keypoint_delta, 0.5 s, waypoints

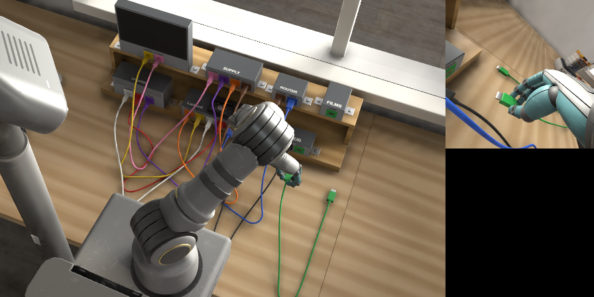R 210 1311 800, 9 100 4, 85 -6 -52, 9, tips 11 28 104, 22 50 106, 4 49 105. Base. Camera 2160, 3 83 56, 100 -4 0

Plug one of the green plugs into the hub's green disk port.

R513517540513499498497499506t504521492i497488496m500492496 B500500500
